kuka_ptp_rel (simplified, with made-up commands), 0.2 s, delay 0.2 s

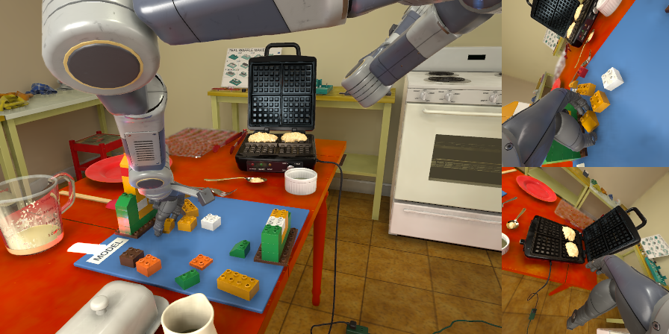R joints 16 53 61 97 -10 -113 -74, 398 -502 239, 0 0 -100, 100 -1 0, 96, tips 15 -12 123, 21 106 124, 4 106 125, -13 107 122, -28 104 102. L joints 38 75 -131 67 -3 5 60, 580 164 26, 35 7 -93, -42 90 -9, 44, tips 15 -17 124, 23 -76 125, 6 -76 125, -10 -40 66, -21 -39 60. Torso joints 626. Base. Camera -2 584 414, 58 -73 -35, -79 -62 -2

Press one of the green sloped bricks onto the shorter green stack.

L: GRIP(33.0)
L: SET_thumb({thumb_x -0.1, thumb_y -2.4, thumb_z 0.0})
L: SET_index({index_x 0.0, index_y 2.5, index_z 0.0})
L: SET_middle({middle_x 0.0, middle_y 2.5, middle_z 0.0})
